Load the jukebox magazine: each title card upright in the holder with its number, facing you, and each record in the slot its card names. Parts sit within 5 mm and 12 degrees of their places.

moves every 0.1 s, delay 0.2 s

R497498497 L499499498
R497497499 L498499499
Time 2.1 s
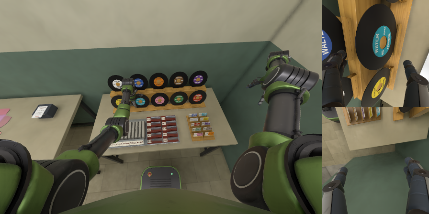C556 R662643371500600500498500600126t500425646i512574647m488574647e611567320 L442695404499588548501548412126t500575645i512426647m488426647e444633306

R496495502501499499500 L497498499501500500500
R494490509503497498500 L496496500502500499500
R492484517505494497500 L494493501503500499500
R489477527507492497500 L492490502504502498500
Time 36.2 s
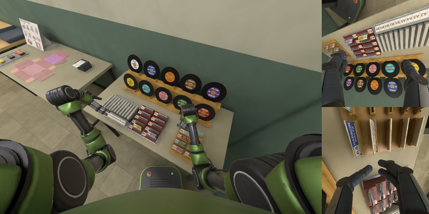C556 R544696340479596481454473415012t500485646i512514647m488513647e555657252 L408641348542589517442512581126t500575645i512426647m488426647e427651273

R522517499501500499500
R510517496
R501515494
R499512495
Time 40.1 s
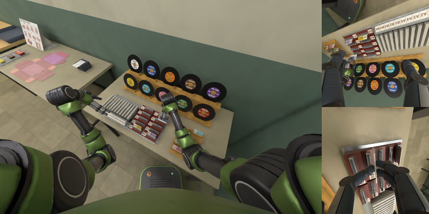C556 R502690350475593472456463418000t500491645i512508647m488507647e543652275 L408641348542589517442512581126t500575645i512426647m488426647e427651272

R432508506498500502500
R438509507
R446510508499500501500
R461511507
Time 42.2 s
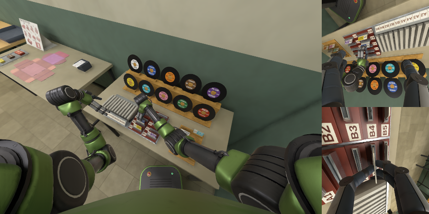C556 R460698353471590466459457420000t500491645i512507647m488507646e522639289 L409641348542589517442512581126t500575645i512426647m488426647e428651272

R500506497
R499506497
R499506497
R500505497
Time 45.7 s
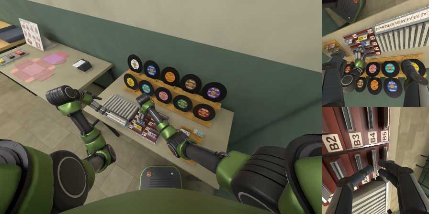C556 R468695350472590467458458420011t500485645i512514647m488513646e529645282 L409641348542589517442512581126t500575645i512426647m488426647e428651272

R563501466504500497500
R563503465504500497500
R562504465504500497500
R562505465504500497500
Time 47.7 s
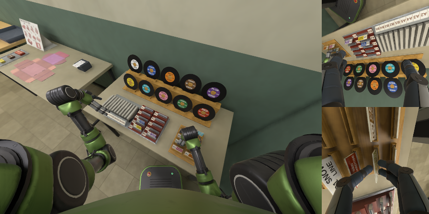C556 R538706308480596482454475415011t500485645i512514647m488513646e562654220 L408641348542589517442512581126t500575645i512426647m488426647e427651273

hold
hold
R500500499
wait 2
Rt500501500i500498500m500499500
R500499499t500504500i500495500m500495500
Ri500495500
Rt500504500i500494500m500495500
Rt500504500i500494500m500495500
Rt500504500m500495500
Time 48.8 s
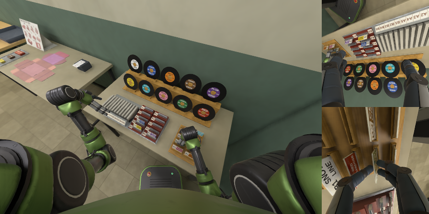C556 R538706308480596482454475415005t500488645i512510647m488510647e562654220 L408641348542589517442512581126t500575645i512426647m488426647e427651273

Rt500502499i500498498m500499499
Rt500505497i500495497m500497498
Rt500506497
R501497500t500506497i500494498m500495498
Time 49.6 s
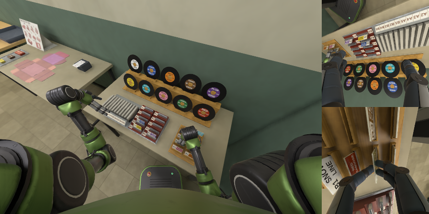C556 R538704309480596482454475415000t500491645i512508647m488507646e562654220 L408641348542589517442512581126t500575645i512426647m488426647e427651273

R493476514499500501500
R480478520498500501500
R467482526496499502500
R455488530494499503500
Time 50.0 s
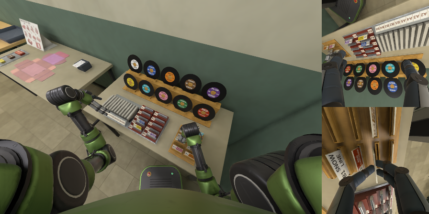C556 R538698312480596482454475415000t500491644i512507647m488507646e561655224 L408641348542589517442512581126t500575645i512426647m488426647e427651273

R446494531493499504500
R442499530493500504500
R441502530494500504500
R442503530494500504500
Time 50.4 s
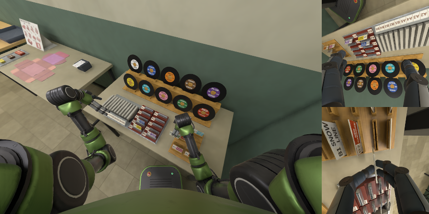C556 R522693322477594475456467417000t500491644i512507647m488507646e555658246 L408641348542589517442512581126t500575645i512426647m488426647e427651273

R444503530495499504500
R450504527496499504500
R458504524
R470505517499500502500
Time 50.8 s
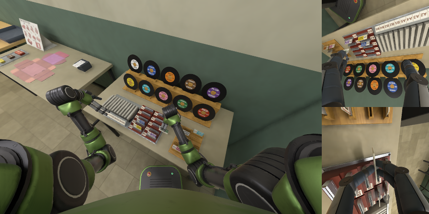C556 R505694331474591469457460419000t500491644i512507647m488507646e549656259 L408641348542589517442512581126t500575645i512426647m488426647e427651273

R482506511
R492505505
hold
hold
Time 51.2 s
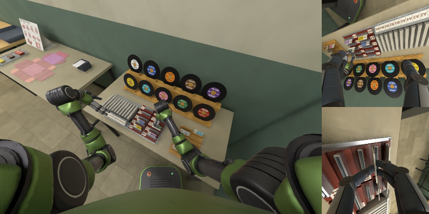C556 R493696338472590467459457420000t500491644i512507647m488507646e543653268 L409641348542589517442512581126t500575645i512426647m488426647e427651272

R501500499500500500500
hold
hold
R500499499
R499499497499501500500
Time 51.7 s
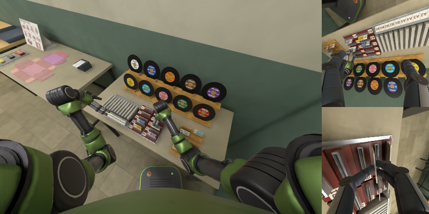C556 R492697339472590467459457420000t500491644i512507647m488507646e542653269 L408641348542589517442512581126t500575645i512426647m488426647e427651272

R498500495
R498501493498501501500
R498501492498501501500t500504499i500494497m500494498
R498501493
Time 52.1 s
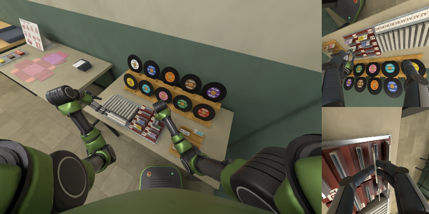C556 R491697338472590466458457420000t500491644i512507647m488507646e542653269 L408641348542589517442512581126t500575645i512426647m488426647e427651272

R499503495
R499505496
R500506496
R500506496
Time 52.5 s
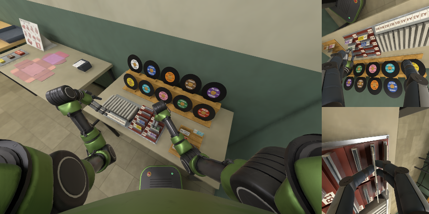C556 R490698336471589465458455421000t500491645i512507646m488507647e542654268 L408641348542589517442512581126t500575645i512426647m488426647e427651272

R500506497
R500506497
R499506497
R500506497
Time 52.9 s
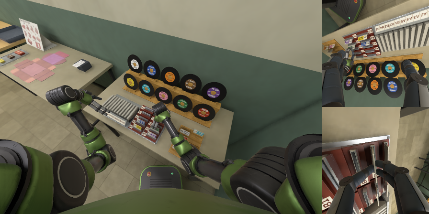C556 R490700335471589465458455421000t500491645i512507646m488507647e543654267 L408641348542589517442512581126t500575645i512426647m488426647e427651272

R500505497
hold
R500501498
hold
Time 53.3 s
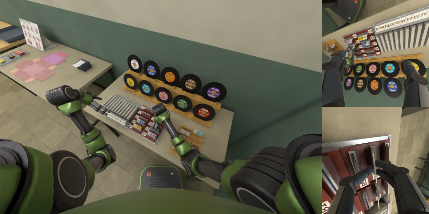C556 R489702335471589465458455421000t500491645i512507646m488507647e543654267 L408641348542589517442512581126t500575645i512426647m488426647e427651272

hold
Rt500503499i500497499m500497499
Rt500501500i500499500m500499500
Rt500499500i500501500m500501500
Rt500497500i500502500m500503500
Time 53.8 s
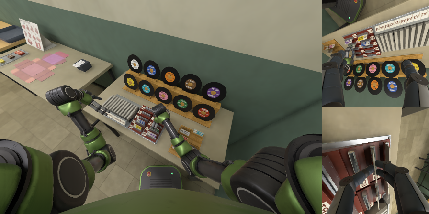C556 R489702335471589465458455421000t500491645i512507647m488507647e543654267 L408641348542589517442512581126t500575645i512426647m488426647e427651273

Rt500496500i500504500m500504500
Rt500496500i500504500m500504500
Rt500498500i500505500m500504500
Rt500499500
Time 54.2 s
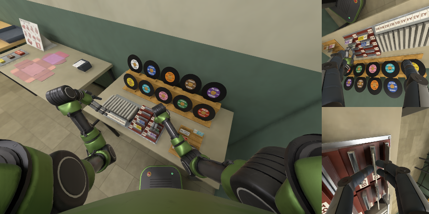C556 R489703334471589465458455421006t500487645i512510647m488510647e543654267 L408641348542589517442512581126t500575645i512426647m488426647e427651272

Rt500499500m500502500
hold
R502498500
R502494501
R505488503
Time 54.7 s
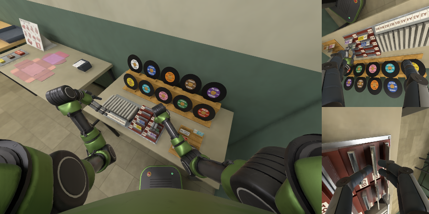C556 R489702334471589465458455421011t500485645i512514647m488514647e543654267 L408641348542589517442512581126t500575645i512426647m488426647e427651273

R510482505
R520479505
R535479504502500499500
R549484501503500498500
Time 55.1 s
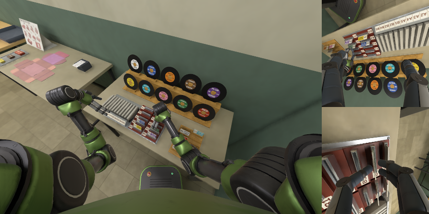C556 R492698336471589465458455421012t500485645i512514647m488514647e543654268 L409641348542589517442512581126t500575645i512426647m488426647e427651272

R560489499505500497500
R566493496505500497500
R569497495505500497500
R570499495505500497500
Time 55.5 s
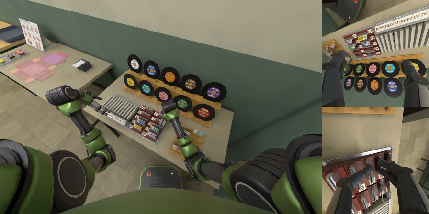C556 R507693337473591468457459420012t500485645i512514647m488514647e547655264 L409641348542589517442512581126t500575645i512426647m488426647e427651272

R570502495506500496500
R569503494506500496500
R569504493506500496500
R569505492505500497500
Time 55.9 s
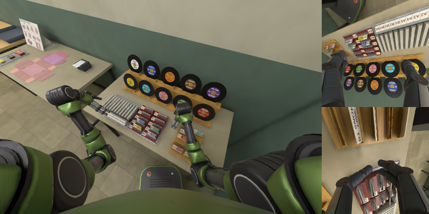C556 R533694335476594475455467417012t500485645i512514647m488514647e554657252 L408641348542589517442512581126t500575645i512426647m488426647e427651273

R569507492505500497500
R568508491504500497500
R566509491503500497500
R561511490502500498500
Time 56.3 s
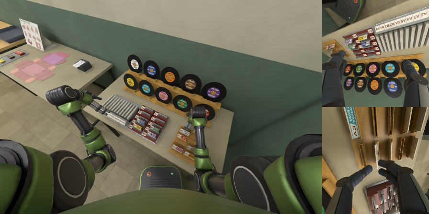C556 R554695334478596480454472416012t500485645i512514647m488514647e556658247 L408641348542589517442512581126t500575645i512426647m488426647e427651273

R551513490
R538514491
R522515492
R509515493
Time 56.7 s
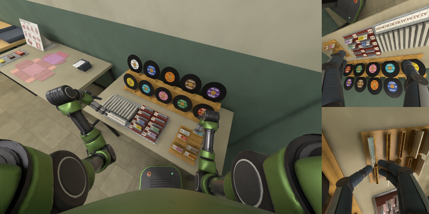C556 R575700330480596482454474415012t500485645i512514647m488514647e555658243 L408641348542589517442512581126t500575645i512426647m488426647e427651273

R502514493
R499512494
hold
hold
